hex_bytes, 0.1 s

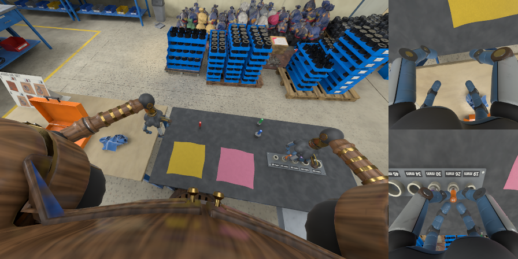R 650 831 287, 0 100 1, -58 -1 81, 27, tips 0 -22 178, 23 0 178, 0 24 178, -22 0 178. L -253 795 475, -1 100 0, 45 1 -89, 110, tips 0 65 179, 65 0 179, 0 -65 179, -65 0 179. Base. Camera 1744, 0 86 51, 100 0 0

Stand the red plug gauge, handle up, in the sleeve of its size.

8678BF787800800800D018008008007EE8008038007F080A8008008008008008008008008006FA800800800800800800800800800800800800800800800
